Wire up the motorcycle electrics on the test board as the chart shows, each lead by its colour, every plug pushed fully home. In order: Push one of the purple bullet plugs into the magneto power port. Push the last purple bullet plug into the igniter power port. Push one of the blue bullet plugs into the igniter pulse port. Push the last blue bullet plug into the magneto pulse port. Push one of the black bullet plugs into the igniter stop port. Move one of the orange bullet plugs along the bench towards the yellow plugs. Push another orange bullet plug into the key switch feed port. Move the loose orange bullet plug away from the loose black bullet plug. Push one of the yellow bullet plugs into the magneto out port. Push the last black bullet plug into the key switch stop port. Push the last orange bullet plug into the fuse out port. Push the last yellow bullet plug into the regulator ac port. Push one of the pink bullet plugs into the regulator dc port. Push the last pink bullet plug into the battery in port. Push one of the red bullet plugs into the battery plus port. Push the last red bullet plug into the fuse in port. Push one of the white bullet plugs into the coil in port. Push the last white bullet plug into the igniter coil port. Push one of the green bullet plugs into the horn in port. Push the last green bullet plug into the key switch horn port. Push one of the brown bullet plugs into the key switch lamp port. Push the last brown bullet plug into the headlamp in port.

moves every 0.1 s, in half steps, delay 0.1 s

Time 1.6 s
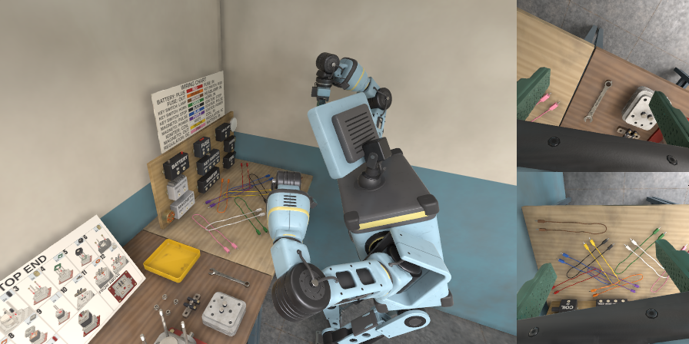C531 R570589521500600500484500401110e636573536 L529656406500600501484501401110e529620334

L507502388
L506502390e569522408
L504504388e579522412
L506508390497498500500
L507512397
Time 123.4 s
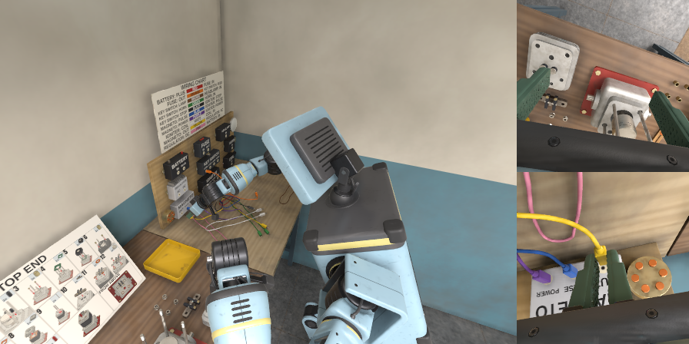C531 R428702484441578523463500407011e526638507 L492660344500600500472500404110e516634276

hold
hold
hold
hold
hold
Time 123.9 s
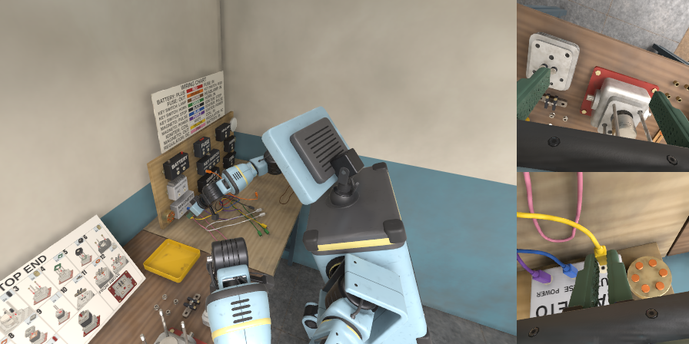C531 R428702485441578523463500407011e526638507 L492660344500600500472500404110e516634276

hold
R495500509501500502500
R490500516502500503500
R487502516
R485504510500500503500
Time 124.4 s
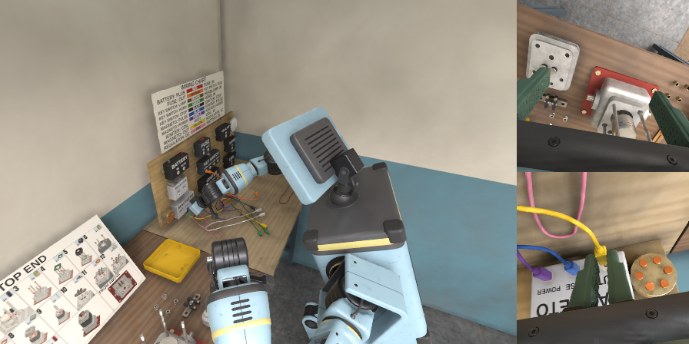C531 R427702487440577524463500407011e526638507 L492660344500600500472500404110e516634276

R485506507
R485506507
R484502505
R485498504
R491498505
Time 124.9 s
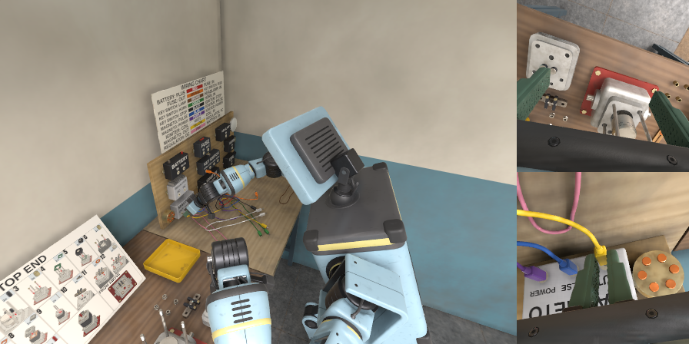C531 R423703489440576524463500407011e525640505 L492660343500600500472500404110e516634276

R492500503
hold
hold
R491500505
R483500508501500502500
R477500510
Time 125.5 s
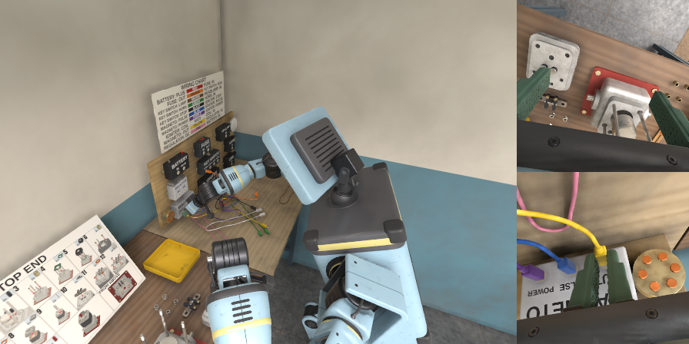C531 R422703489440576524463500407011e525641504 L492660343500600500472500404110e516634276

R473500511501500504500
hold
hold
hold
R489500506e496492498
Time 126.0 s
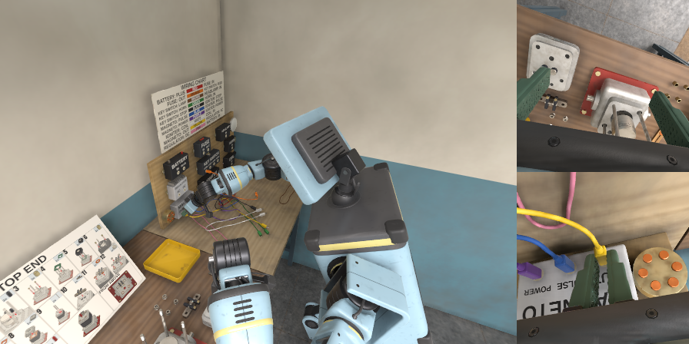C531 R421703489441577524463500407011e524642502 L492660343500600500472500404110e516634276

R497500502501500504500e501490504
R502500499
R506500498
R506500498500500500500
R506498498499500498515
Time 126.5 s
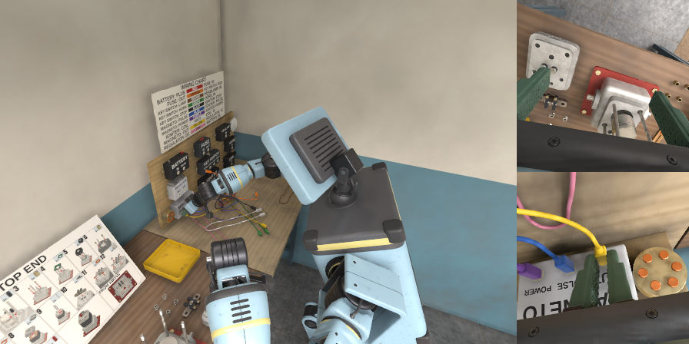C531 R421703489439576524463500407011e524640503 L491660344500600500473500404110e516634276

hold
hold
hold
R500500500500500497500
R505488496497500492500
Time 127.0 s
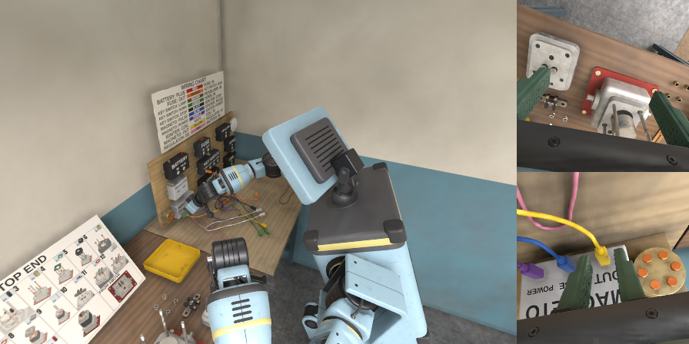C531 R422703489440576524463500407026e525640504 L492660344500600500472500404110e516634276

R511476494496500488500
R513474494495500484500
R513480494492500481503
R512486493491500479500
R510492497492500481500
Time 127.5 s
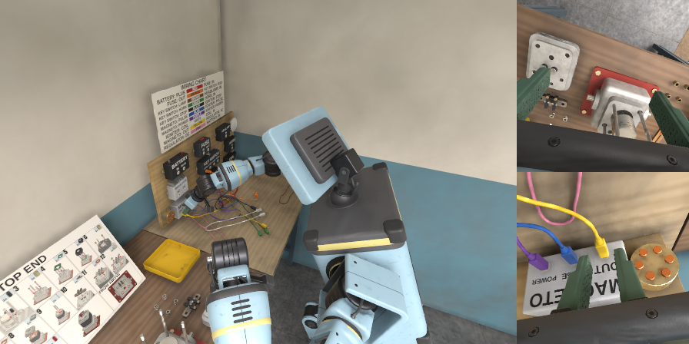C531 R425698488449584520463500407029e524638503 L492660344500600500472500404110e516634276

R508494497495500484500
R506496498496500488500
R503498498498500494500
R503500500500500497500
R500500500
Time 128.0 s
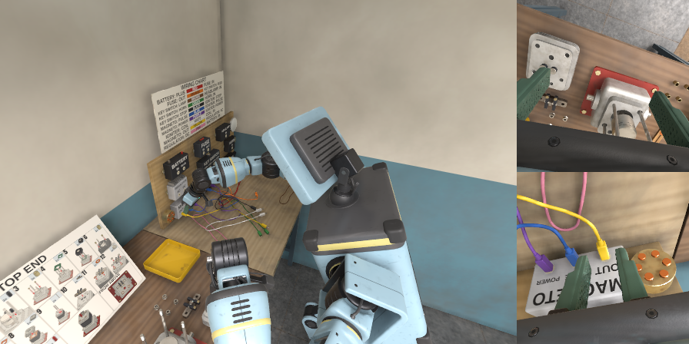C531 R427697487461591515463500407029e522638499 L492660343500600500472500404110e516634276

hold
hold
R511498504500486500500
R524496511500472500500
R538494519498458501500e539488571
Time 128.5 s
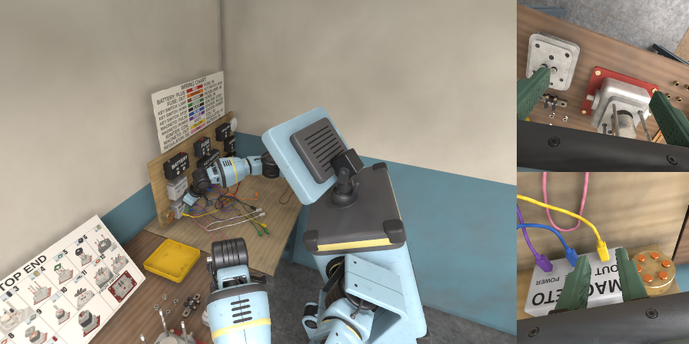C531 R427697487461591514467500406029e523637500 L491660343500600500472500404110e516634276

R546494520498446501500e551494580
R551492523498440501500e554498577
R553494522500438500500
R551492523501438502500
R553494522498438501500
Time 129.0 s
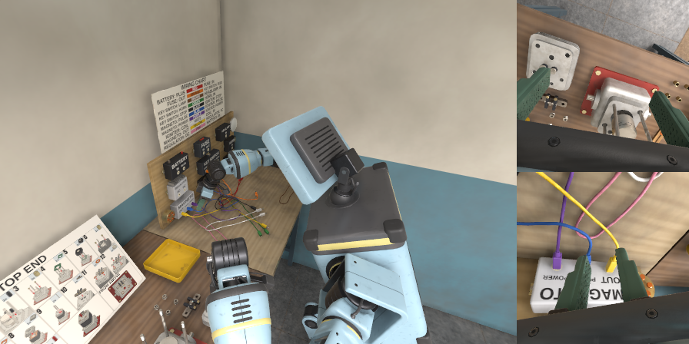C531 R440695493458591493516500401029e536636520 L492660344500600500472500404110e516634276

R554494523498436501500
R556494522500436500500
R556492522500438500500e532508528
R556494522498438501500e529504523
R556494525498438501500
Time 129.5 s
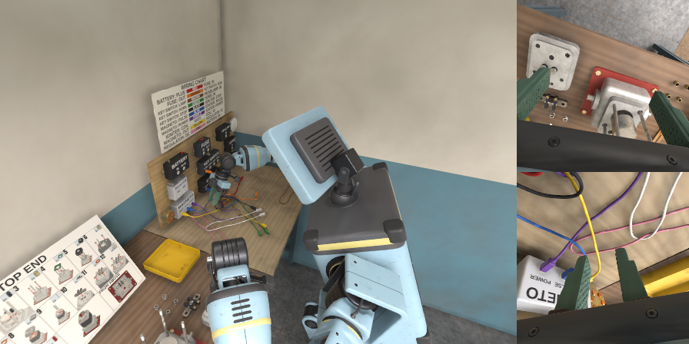C531 R455693499468590471568500427029e548640531 L492660344500600500472500404110e516634276

R557492526500438500500
R558494528500438500500
R557496526498436501500
R557500526500436500500
R558506528500438500500e507500505
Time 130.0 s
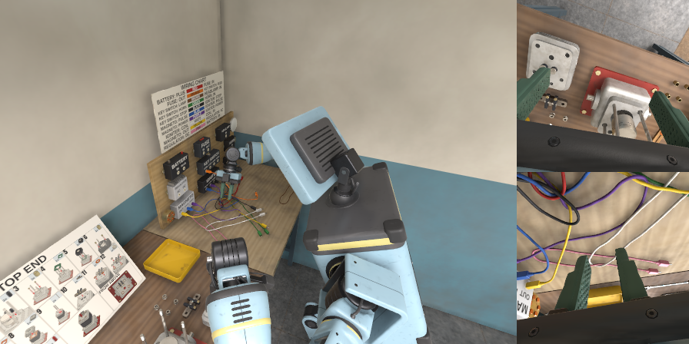C531 R471691506490590457597500477029e554643535 L492660344500600500472500404110e516634276

R558514528500438500500e505500503
R558520528500438500500e505506503
R555524528500438500500e504508502
R556532529499438498500e504510502
R552526527497442500500
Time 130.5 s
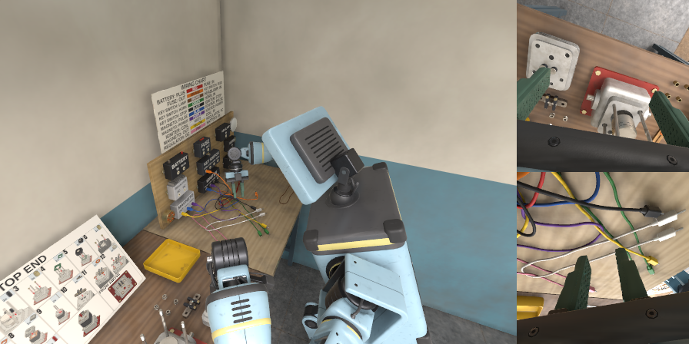C531 R487696513516590458594500535029e555644536 L492660344500600500472500404110e516634276

R550526527500446500500
R537520521500458500500
R524514514500472500500
R513506507500486500500
R504502502
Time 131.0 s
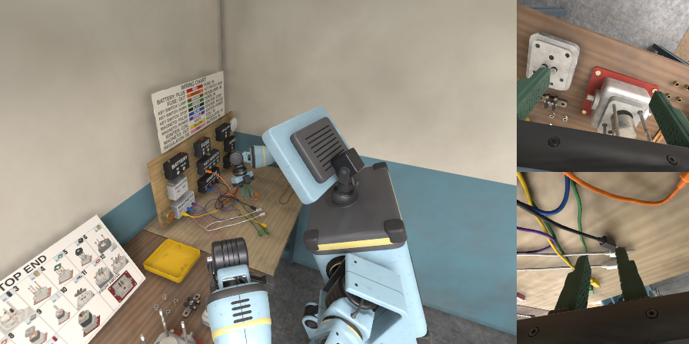C531 R498701519532589468570500571029e558646538 L492660344500600500472500404110e516634276

hold
hold
hold
R500500497500492500500
R499500496500484500500
R497500492500478500500
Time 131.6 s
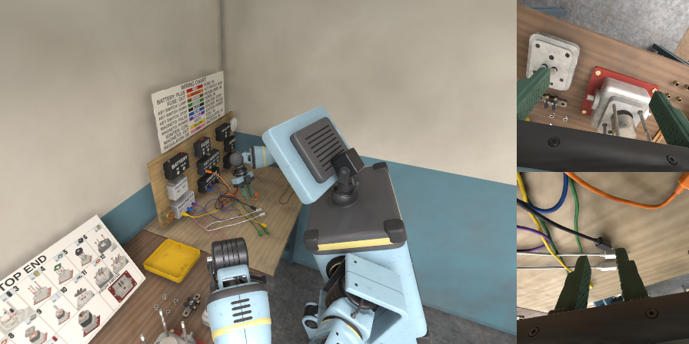C531 R499702519534589470566500575029e557646537 L492660344500600500472500404110e516634276

R495500491500474500500
R495500491500474500500
R498500491500474500500e483492491
R497502490501472502500
R498504491500472500500
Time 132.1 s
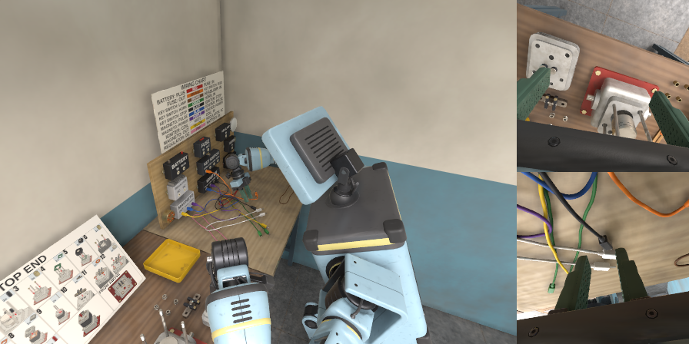C531 R498702517540589479546500589029e553646535 L492660344500600500472500404110e516634276

R505514491498478494500
R516530488496484485500
R524542489495490484500
R524546491495498484500
R518540496497500490500
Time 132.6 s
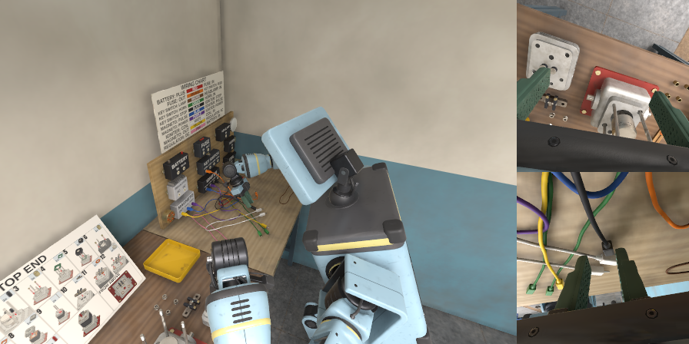C531 R501709514551584483531500595029e549649532 L491660344500600500472500404110e516634276

R510528497499500496500
R503514498
hold
hold
R500502500500500500471
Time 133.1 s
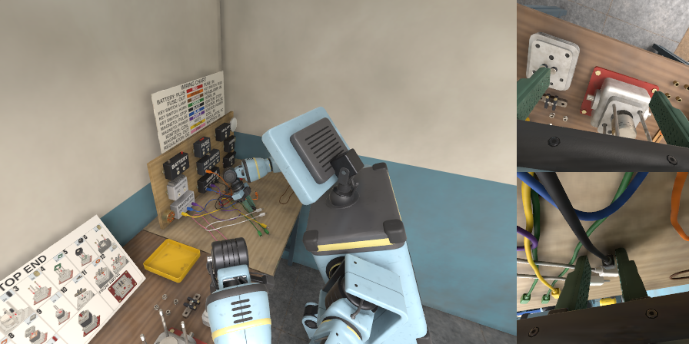C531 R503714513554582482531500595029e548652531 L492660343500600500472500404110e516634276

hold
hold
hold
hold
hold
R500478500
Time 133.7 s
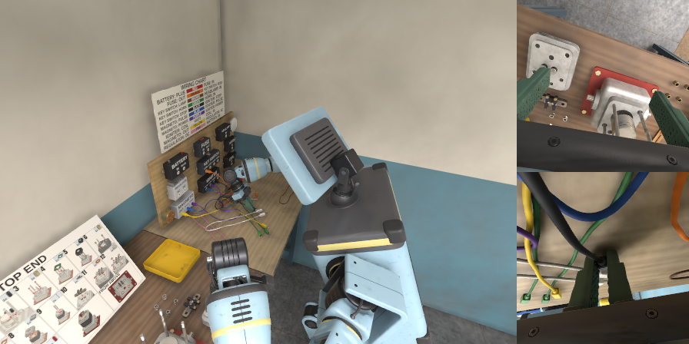C531 R503714513555582482531500595011e548652531 L492660343500600500472500404110e516634276

R500452500498502501500e506472508
R497432502498514501500e507452509
R495428504500528500500e509454511
R491444507500544500500e517472515
R487466510499556498500e522488515
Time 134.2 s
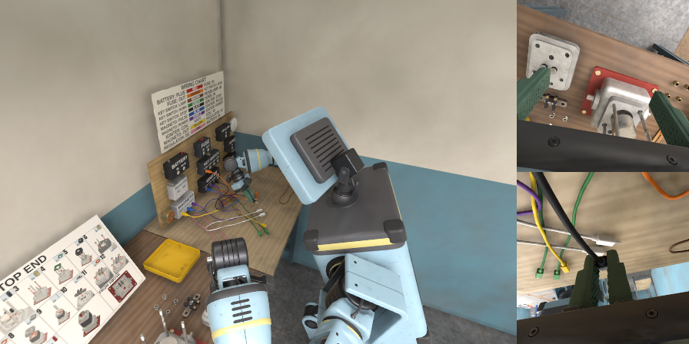C531 R502699514551582474545500589011e550644533 L492660343500600500472500404110e516634276

R483474511499560498500
R483474511500560500500
R483476511500562500500
R484474512500562500500
R483476514500562500500
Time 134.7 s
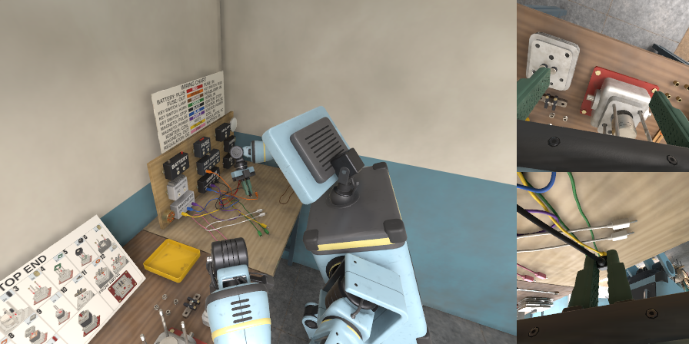C531 R498692517529582450587500550011e558642538 L492660343500600500472500404110e516634276

R483476514500560500500
R481476515500560500500
R480476516500562500500
R481476518499562498500
R482476519499560498500e548488515
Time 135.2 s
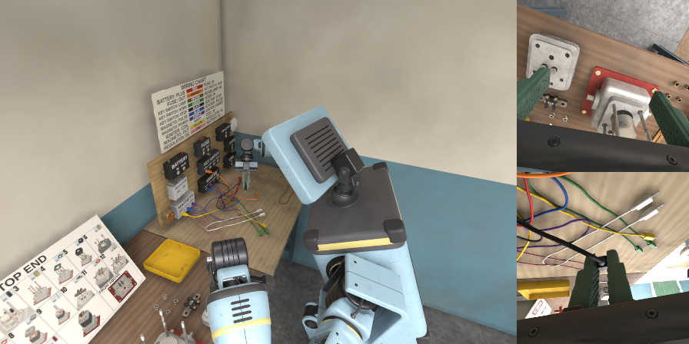C531 R493685521497582443600500494011e570641543 L492660344500600500472500404110e516634276

R479478519500560500500e544486514
R475480520500562500500
R466482525500562500500
R457488529498562501500
R450492530498562501500
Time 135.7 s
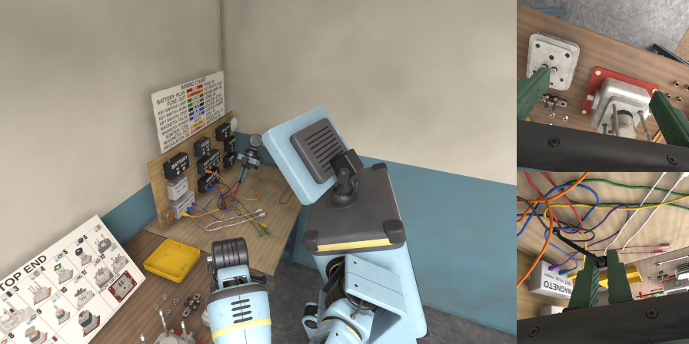C531 R485680528466582454580500440011e581639547 L492660344500600500472500404110e516634276

R446494532498562501500
R446494532500560500500e492486496
R448494534500562500500e483482495
R448494534498562501500e482484494
R451498534498560501500
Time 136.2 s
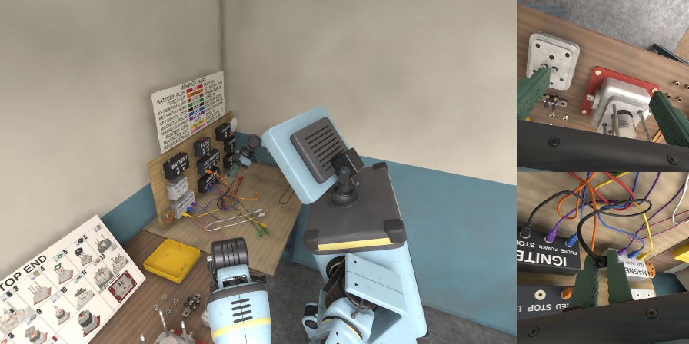C531 R471678537445581480534500406011e579636546 L492660344500600500472500404110e516634276

R451490534501560502500
R454496532500560500500
R455494530500556500500
R457494529500554500500
R466496525501544502500e458482480
